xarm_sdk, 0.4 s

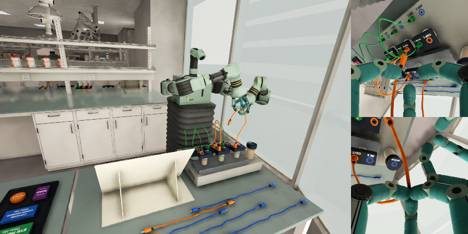R 475 121 382, 7 42 -91, 15 89 42, 0, tips 0 -8 133, 7 4 133, -4 5 132. L 402 160 324, -5 -54 -84, 6 83 -55, 25, tips 0 21 133, 18 -10 133, -18 -10 133. Base. Camera 1248 -634 658, -87 36 -33, 37 93 4
right.set_servo_cartesian([475.3, 120.6, 382.4, 155.0, -0.1, 170.4])
right.set_gripper_position(0)
right.move_thumb(0.0, -7.9, 132.8)
right.move_index(7.4, 4.0, 132.6)
right.move_middle(-4.5, 5.4, 132.2)
left.set_servo_cartesian([402.0, 159.6, 324.0, -146.8, -0.3, 175.5])
left.set_gripper_position(152)
left.move_thumb(0.0, 20.9, 132.8)
left.move_index(18.1, -10.0, 132.5)
left.move_middle(-17.9, -10.3, 132.9)
base.move(0.0, 0.0, 0.0)

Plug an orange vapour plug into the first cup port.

right.set_servo_cartesian([475.3, 120.5, 382.4, 155.0, -0.1, 170.4])
right.set_gripper_position(70)
right.move_thumb(0.0, 8.8, 118.3)
right.move_index(-14.8, -8.6, 110.2)
right.move_middle(14.4, -8.4, 110.4)
left.set_servo_cartesian([407.0, 118.6, 293.4, -143.7, -6.7, 175.3])
left.set_gripper_position(226)
left.move_thumb(0.0, 27.1, 132.8)
left.move_index(23.0, -13.3, 132.5)
left.move_middle(-23.7, -13.7, 132.9)
